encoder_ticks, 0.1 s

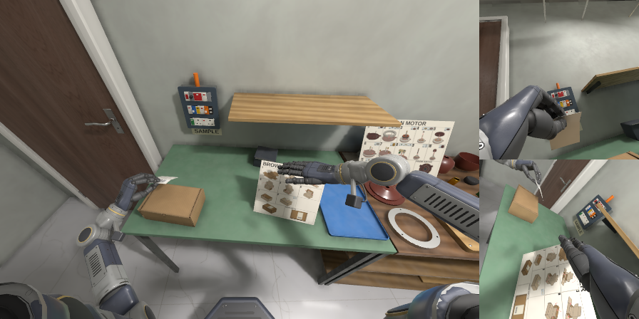R joints 79 87 -92 110 104 -46 -31, 453 -224 217, 15 7 -99, 59 79 15, 29, tips 55 104 74, 27 143 97, 4 153 101, -18 145 97, -40 120 88. L joints 51 12 -7 78 110 -76 -79, 509 321 189, 73 -61 -31, -41 -2 -91, 0, tips 15 -40 124, 22 -50 125, 4 -51 126, -12 -52 120, -28 -49 110. Torso joints 584. Base. Head 0 43. Camera 115 -1 671, 73 0 -68, 0 -100 0
2948,3042,999,3298,3229,1528,1695,29,55,104,74,27,143,97,4,153,101,-18,145,97,-40,120,88,2632,2188,1973,2930,3297,1186,1151,0,15,-40,124,22,-50,125,4,-51,126,-12,-52,120,-28,-49,110,584,0,0,2048,2047,2536

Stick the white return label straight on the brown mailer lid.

2842,3060,961,3303,3151,1587,1779,29,55,104,74,27,144,97,4,153,101,-18,145,97,-40,123,85,2632,2189,1958,2885,3330,1122,1108,0,17,-54,119,20,-40,120,4,-45,123,-12,-52,120,-28,-49,110,584,0,0,2048,2047,2536
